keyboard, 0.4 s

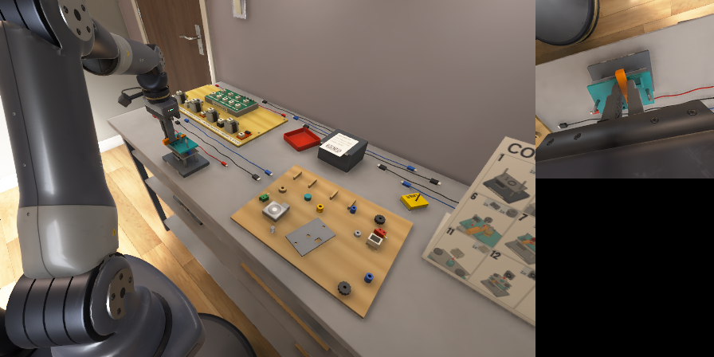R -307 411 656, 0 100 -1, -74 0 68, 11. Base. Camera 522, 0 67 74, 100 0 0

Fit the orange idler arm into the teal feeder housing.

> f8 x10
